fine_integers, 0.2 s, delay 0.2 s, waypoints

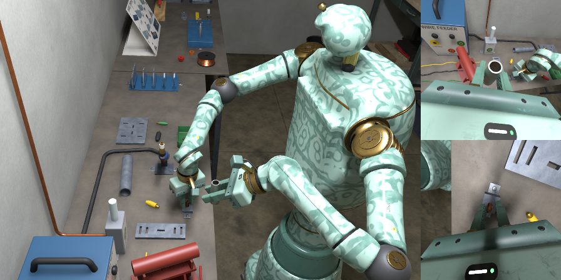R 496 -5 32, 0 0 -100, 93 38 0, 22. L 474 228 312, 76 -32 -57, -39 -92 0, 24. Base. Camera 634 945 1067, -17 -77 -62, -98 17 5
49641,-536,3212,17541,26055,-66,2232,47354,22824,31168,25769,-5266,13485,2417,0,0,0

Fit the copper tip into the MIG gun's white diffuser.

49603,-524,3189,17573,26035,-60,32,47310,22814,31195,25735,-5306,13473,1428,49,2,-8
